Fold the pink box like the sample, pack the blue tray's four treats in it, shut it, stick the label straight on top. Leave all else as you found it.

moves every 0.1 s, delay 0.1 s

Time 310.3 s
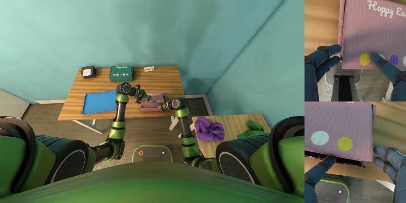C561 R526685347504584554593477528067t500456645i512540646m488540646e556655240 L483678352514598514599485506049t500534645i512469646m488467646e446654262 E500561

Lt500505501
Rt500502501 Lt500505501
Rt500502500
R501499498t500502500
R504494492t500503500
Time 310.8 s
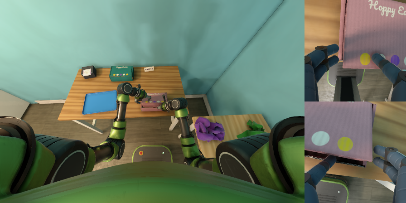C561 R526685347505584554593477528066t500457646i512540646m488540646e556655240 L483678352513598514599486505059t500539646i512463647m488463647e447654263 E500561

R508487485 L501500498500501501500i500501500m500501500
R517479482 L502504496501503507500t500499500i500500501
R526474484 L504508494502505513500t500500499i500501500
R535471489t500500499 L505514492503506519500t500496499i500503499m500503499
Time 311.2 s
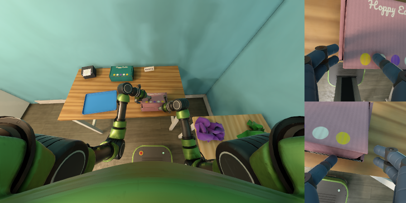C561 R529681343504584554593477528063t500459646i512540646m488540646e556654236 L483678352510598514599489504059t500540646i512463647m488463647e447654263 E500561

R538471493t500499499 L505516491503505520500t500493499i500506499m500506499
R529479496 L504513492503503516500t500498500i500499500m500499500
R517487497t500499500 Lm500498500
Lt500502501
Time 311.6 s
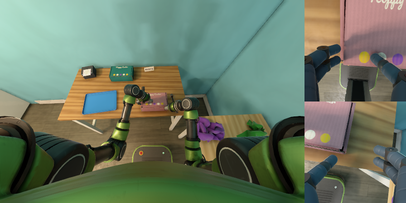C561 R539673341504584554593477528064t500459645i512540646m488540646e554655236 L484683350492598517600508499052t500535645i512466646m488466646e448654261 E500561

Lt500502501
L499500499t500502501
hold
L500501499t500502500
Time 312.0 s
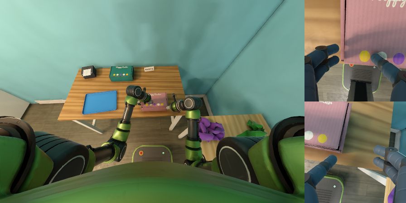C561 R541672341505584554593477528065t500458645i512540646m488540646e555655236 L484683349490598518599510499056t500537646i512464647m488464646e449654261 E500561

L501505498500499504500t500502500
L503510497500498507500
L503512496500498509500
L503512496500498509500
